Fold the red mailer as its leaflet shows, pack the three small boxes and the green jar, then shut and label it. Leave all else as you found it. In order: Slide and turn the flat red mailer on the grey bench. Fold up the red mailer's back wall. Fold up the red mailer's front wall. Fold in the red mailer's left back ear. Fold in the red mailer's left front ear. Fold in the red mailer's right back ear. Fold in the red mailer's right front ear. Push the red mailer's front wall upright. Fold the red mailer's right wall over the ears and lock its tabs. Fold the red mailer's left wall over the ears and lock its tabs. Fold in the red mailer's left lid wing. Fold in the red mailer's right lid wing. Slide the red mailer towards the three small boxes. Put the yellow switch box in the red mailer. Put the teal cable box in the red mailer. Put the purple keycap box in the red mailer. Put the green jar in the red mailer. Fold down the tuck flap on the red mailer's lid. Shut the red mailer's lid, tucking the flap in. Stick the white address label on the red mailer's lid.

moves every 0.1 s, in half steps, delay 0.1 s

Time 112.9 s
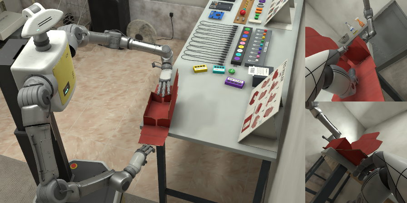C541 R476862563546562564536421550055t513515634i525587635m506586635r488587631e384810475 L503851665504589455515544589075t525427606i534339596m506332608r475338597e428791725

R503440503497488503500
R505430504495486502500
R505434509497486503500m500501500
R507440514497484503500 Lt501494502
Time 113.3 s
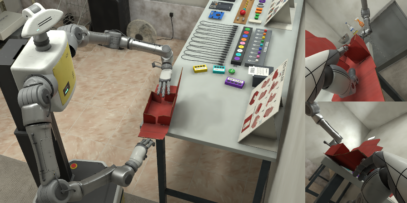C541 R477848564538564566532423556055t513515634i525587635m506586635r488587631e390801467 L503851665504589455515544589075t525427606i534339596m506332608r475338597e428791724

R510442517495482502500 Lt502489499
R511446522494480504500 Lt503486495
R510450523494480504500 Lt503488492
R510454528492482503500 Lt500499500
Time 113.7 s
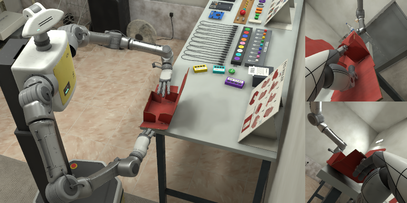C541 R479839568529568568526426562056t513515634i525587635m506587635r488587631e403789463 L503852666504589454515545588062t527413603i534337593m506332608r476337595e428791724

R512456533492482503500 Lt498508509i502505508
R509466530493488501500 Lt497511512
R503484514 Lt498509509
R498496504 L496506500t499505505
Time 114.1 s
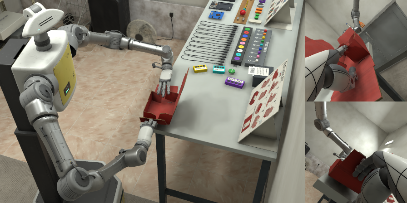C541 R481832574522571566522430568056t513515634i525587635m506587635r488587631e413782463 L503852666504589454515545588069t526420611i534337593m506332608r476337595e428791724

Lt499507503
L498498499500500500500t498510504
Lt497514506
Lt497513505i502504505
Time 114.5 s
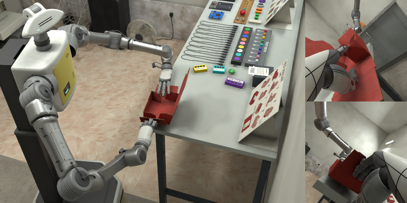C541 R481832574522571567522430568056t513515634i525587635m506587635r488587631e413782463 L503851666503588453515546587074t524426612i535340597m506332608r475338597e428791724

Lt498510503
Lt499505501i502502503
hold
hold
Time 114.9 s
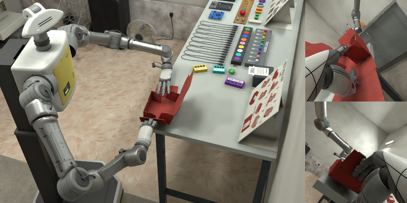C541 R481832574522571567522430568056t513515634i525587635m506587635r488587631e413782463 L503851665504588453515546588075t525427609i535340597m506332608r475338597e428791724

R503490514497496501500 L498518506505500498500
R508480529494494504500 L498526506508502497500
R510476543492496503500 L496526505507502499500t501494501
R511478552490498503500 Lt501492499
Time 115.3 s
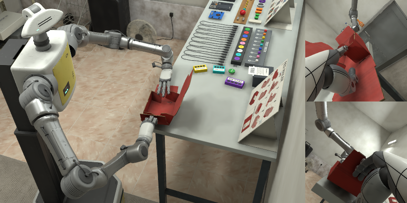C541 R482829579519574565521432571056t513515634i525587635m506586635r488587631e419779465 L503852666505589455516544589072t525423606i534338594m506332608r476337595e428791724

R511482557 Lt501492498
R512488561495500502500 Lt501496498
R512498561496500500500m500501501 Lt500503500
R510506556 Lt497513507
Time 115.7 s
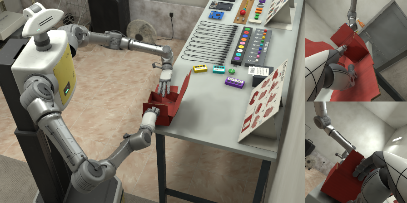C541 R485827593518577561522436574053t513515634i525583635m506586635r488587631e427781472 L503853666504589454515545588066t527416604i532336592m506332608r477335593e428792724

R505506535
Ri500506501 Lt498508509
R501504507i500507501m500504500 Lt498508511
Ri500507501 Lt497509512
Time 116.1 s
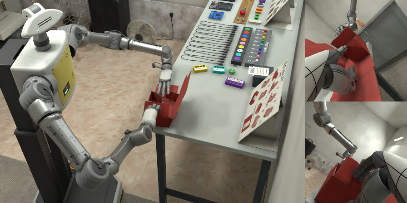C541 R486828596518577562521436574054t513515634i525584635m506586636r488587631e429784475 L503852666504589455515544588070t526420607i533337594m506332608r477336594e428791724

Lt497511512
Ri500507501 Lt497513512
Rm500499500 Lt497515511
hold
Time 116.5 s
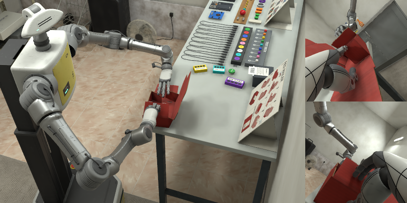C541 R486828596518577562521436574056t513515634i525587636m506588635r488587631e429784476 L503852666504589455515544589070t525421611i533338594m506332608r476336594e428791724

hold
hold
R504510517488500504500
R507518531478500506500
R509520532478502506500i501503500
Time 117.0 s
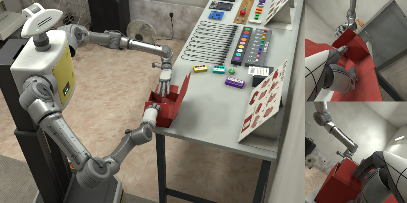C541 R486829598517580558522440577056t513515634i524588636m506587635r488587631e433781478 L503852666505589456515543589071t525422610i533338595m506332608r476337595e428791724

R505524526478502506500i501500500
R503522514478500506500i500497500
R502518505477500508500i500496500
R502520501475500509500m500499502
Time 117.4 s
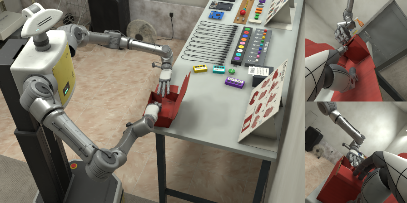C541 R487832602514588545525453585058t513515634i525589636m506588634r488587631e441775482 L503852666504589456515543589070t525421610i533338595m506332608r476337595e428791724

R500524500473500508500
R499534497467500512500i499497499
R500546496460500514500m500497503
R501558498455502516500i499495499m500495504
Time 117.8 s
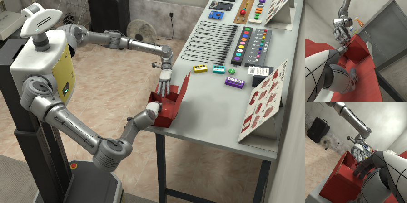C541 R487832601509596528526471592060t513515634i525591635m506591632r488587631e451760487 L503852666505589456516543589072t525423611i533338595m506332608r477337595e428791724

R501568498454502518500i500493500m501494505
R505504504500500500500t500498500i500494501m501496506r500503500 L505506504499500502500t500500502
R506506502507500499500m501496507 Lt500498499
Ri500500501 Lt501499497
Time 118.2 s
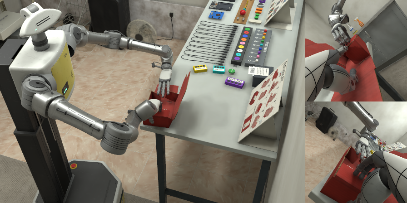C541 R488830602509596526526473593057t512513634i525586635m507587636r488589631e452758488 L504852666504589455515545588070t525422611i535339596m506332608r477337596e428791724

Ri500503500m500500502 Lt499504500
Rm499501502 Lt498509504
Rt500501500i500499500m499495500r500499500 Lt498512505
R492508488504502502500t501504500i500495500m500495499r500496500 Lt497513506
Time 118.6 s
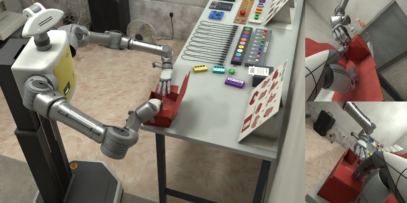C541 R488830602508597523526475593059t512513634i525589635m507587637r488590631e454755489 L504851666504589454515545588071t525423609i535339597m506332608r476338597e428791724

R488502476520504499500t501505500m500495498r500495500 Lt500499501
R484494459529504497500t501505500i500496500r500495500 Lt501496498
R484488444533502492500t500501500i500499500r500496500 Lt502493495
R482488432532500491500t500508499i500495499m500495499 Lt502494494
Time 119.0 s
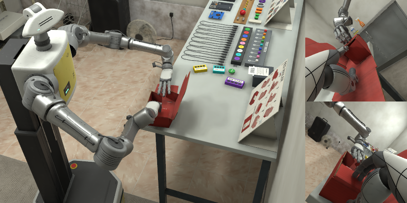C541 R486828597511592538527460588049t513518634i525583635m507583635r488585631e440768477 L504852666504589454515545588070t526422607i535339596m506332608r476338596e428791724

R480494423527500492500t501517498i499491499m500494499 L496504498t500500503
R468502420519502495500t501519497i499489499 Lt499504508
R469506440510504497500t499495501i500503501m500502501 Lt498505508
R483504473 Lt499504506i501504505
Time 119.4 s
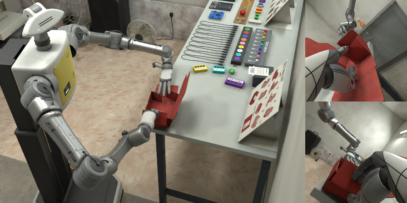C541 R481827582516583553525444579026t516533632i524574634m507577634r488583631e423773464 L504852666504589454515545588069t526421609i535339596m506332608r476338596e428791724

Rm500504501
Rt499495500 Lt500502501r501501501
R500498500 L500500500500500500500t500502499
R498498499 Lt499506501i502503504
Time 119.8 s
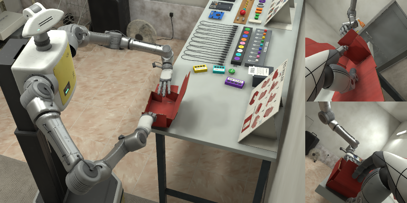C541 R480828581517583554526444579046t513519634i525582636m507582636r488583631e422773464 L504852666504589454515545588070t525422612i535340597m506332608r476338597e428791724

L498500499t499507502r499500501
Lt499507502
Lt499506501
hold
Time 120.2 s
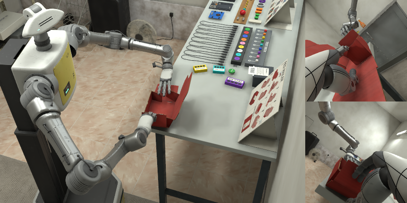C541 R480827581517583554526444579046t513519634i525582636m507582636r488583631e422773464 L504851666504588454515545588073t525426610i536341599m506332608r475338597e428791724

R497500497 L497506501
R489496485503502497500 L494512500504500500500
R476492475506504496500 L489518500507502499500
R460494488501504498500 L489520500t501494501
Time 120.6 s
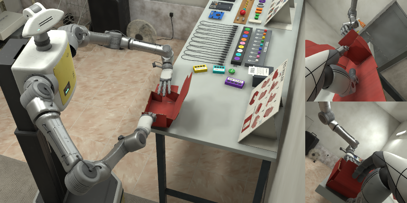C541 R478827578518582555526442578046t513519634i525582636m507582636r488583631e417775461 L504851666504589455515544588073t525425607i535340598m506332608r475337596e428791724

R447498508492506503500 Lt502491498
R439498523482506506500 Lt502489496
R433496527477506508500 Lt502493495
R437496526477506510500 Lt500501500
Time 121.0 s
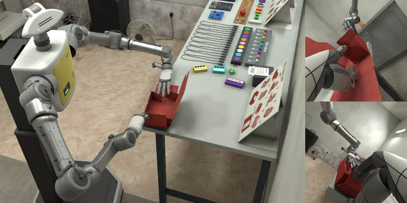C541 R467826580518586547531450581046t513519634i525582636m507582636r488583631e412778460 L503852666504589455515544588065t527416605i532337594m506332608r476335593e428791724

R446496527477504510500 Lt498506506
R463496526482502508500 Lt498508508
R485498515 Lt498506507
R496500505497500501500 Lt498509508r498503504
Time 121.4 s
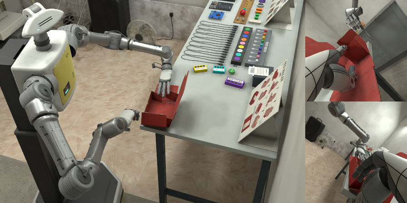C541 R457826585514593533536464586046t513519634i525582636m507582636r488583631e416779463 L503852666504589454515545588067t526418608i532337594m506332608r476335594e428792724

R500500500 Lt497513508
Lt497514507
Lt497513506r499501502
L499500502500500500500t497513505r500502503
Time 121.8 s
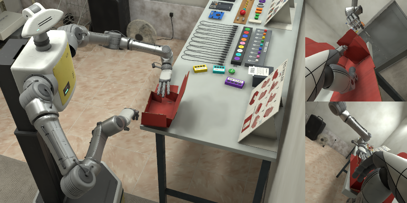C541 R457826585514594532536465586046t513519634i525582636m507582636r488583631e417779463 L503852665504589455515544588071t526422607i533338595m506332608r475336595e428791724

Lt497513505r500502503
Lt499502503
Lt501492501
Lt502488499
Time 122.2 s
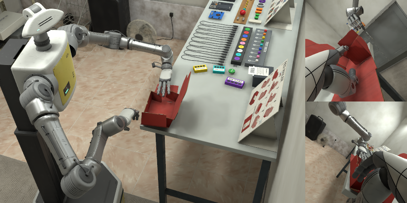C541 R457826585514594532536465586046t513519634i525582636m507582636r488583631e417779463 L503851666504589454515545588073t525426608i535340597m506332608r475338597e428791724

Lt503486495
Lt500497500
R493498506497500501500 L496506498t499506505
R487498521492502503500 L496514500505502498500t498510508
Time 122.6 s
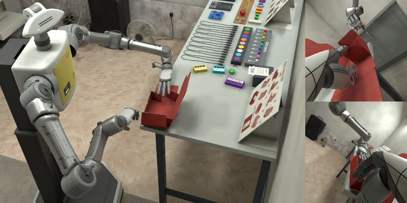C541 R457826585514594532536465586046t513519634i525582636m507582636r488583631e418779464 L503852666504588454515545588063t527414607i534339596m506332608r475337596e428792724

R484500543486502507500 L496518500507502499500i502504505
R486502570482502508500 Lt499506502
R492502588479502509500 L495506502t497513506
R500504591482504508500 L495478502i503504506
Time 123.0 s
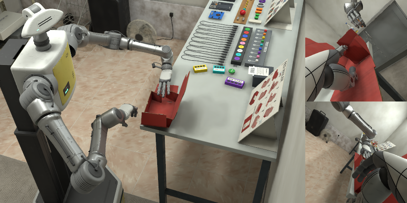C541 R454827599508598519539479589046t513519634i525582636m507582636r488583631e432784479 L503852666504589455515544588068t526420608i533339595m506332608r476337595e428791724

R506504585483504504500 L497458501t497513506
R507506572483502499500e566498596 L499454497504500502500t499504500
R509510562483500495500 L501462498503500508500t501495498
R511516558483500489500 L506470496501500513500t501492498
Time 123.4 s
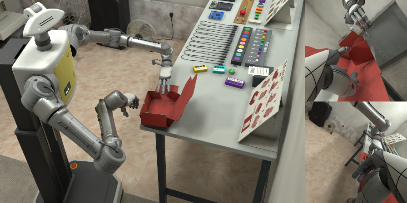C541 R456829614507599507541490591046t513519634i525582636m507582636r488583631e447785501 L503845666503590457514543589078t523431614i536342601m506332608r475338598e428787727

R513520557483500482500 L512478498501498518500
R514526555483498478500 L515480500502496522500t501496500
R514528555483498473500 L517486501501496529500t500499501
R514532551482498471500e514506588 L520490499503496534500
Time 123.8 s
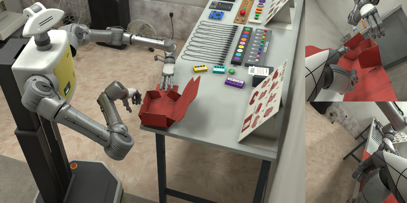C541 R460835628523597492540498592046t513519634i525582636m507582636r488583631e452787521 L506840666487589457504544590070t525424613i536342601m506332608r475338598e435785724

R514528540485496474500 L519492497503496529500t500500501
R507514520492496484500 L508496497502498516500
hold
hold
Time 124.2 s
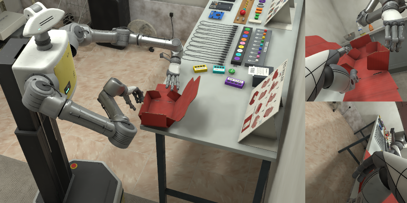C541 R463839633535593485538500593046t513519634i525582636m507582636r488583631e453788531 L508840666475587458496543590070t525424614i536342601m506332608r475338598e441784720

hold
hold
Lt500500499
R499500497 L500500500
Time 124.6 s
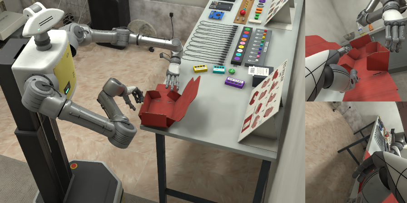C541 R463839633535593486538500593046t513519634i525582636m507582636r488583631e453788530 L508840666475587458497542591070t525424614i536342601m506332608r475338598e441784720

R497500497 Lt500499499
R497500497
Lt500500501
Lt500501502
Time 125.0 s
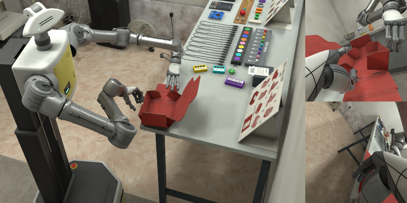C541 R463839633535593486538500593046t513519634i525582636m507582636r488583631e453788530 L508840667475587458497542591070t525423614i536342601m506332608r475338598e441784720

hold
R500500500 L498504504500498500500
R501504503500502500500 L500510511500496500500
R502504501 L496512509
R503500499 L491514505
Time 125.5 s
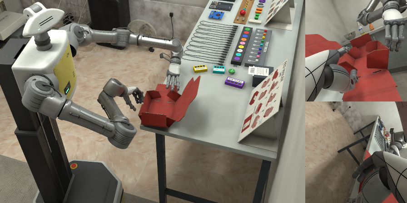C541 R463840633535593485539500592046t513519634i525582636m507582636r488583631e453788531 L509842668476587458495543590071t524424615i536342601m506332608r475338598e440785720

R503498497 L487514501
R504498495 L485512500
R506496496 L482508501t500500499e493498506
R508496497 L480506502
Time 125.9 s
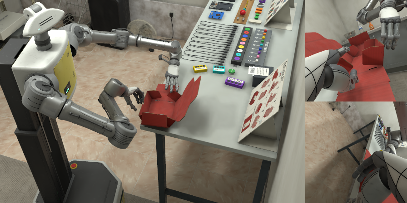C541 R464840633535593485539500592046t513519634i525582636m507582636r488583631e453788530 L506845669476587458495543590071t524424615i536342601m506332608r475338597e438786721

R508496497 L479504504
R510494496r500500501 L479502504t500499499
R510494496 L480506502501500498500t500499498
R510494497r501500501 L481508503502500496500t500499499
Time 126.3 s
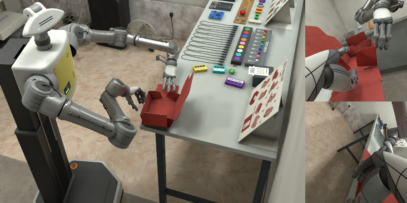C541 R467839632535593485539500592046t513519634i525582636m507582636r488582632e454787529 L502846670477587457495543590070t525423613i536342601m506332608r475337595e435786724

R510496497 L482508501500500496500t500501501
R509496495r500501500 L482510501500500496500
R506496496 L492510499498500488500
L503514497497500481500
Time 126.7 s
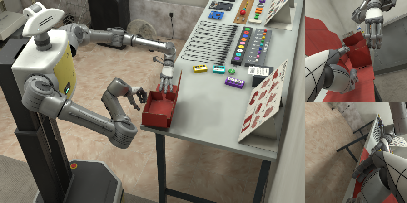C541 R469838632535593485539500592046t513519634i525582636m507582636r489582632e454786529 L499848671480588457497544590071t525424614i536342601m506332608r475336595e431787725

L510514496496500479500
L510516496496500477500
L510512497500498478500
L507510499503498482500i500502503
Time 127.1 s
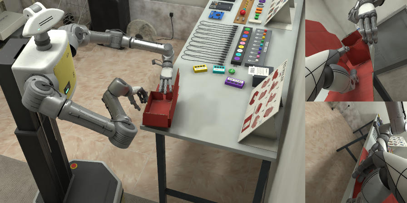C541 R469838632535593485539500592046t513519634i525582636m507582636r489583632e454786529 L502851670495588453504547588071t525424614i536340598m506332608r476336595e428790725

R492498499 L506510500506498485500t500500498r499501502
R487500501 L504510500506498485500t499506502i501504505
R488500502 L503510499t498512505r500501502
L501510498504500495500t497513506r500501502
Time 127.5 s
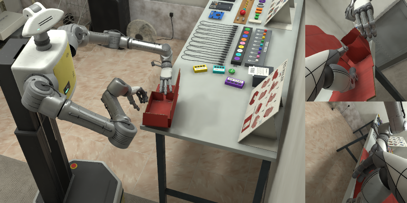C541 R468838632535593485539500592046t513519634i525582636m507582636r489583632e454786529 L504852670506589454508545589069t526420609i533339596m506332607r475336594e426791725

Lt497513506
L500512500504500500500t497513506i503503504r500502503
hold
hold
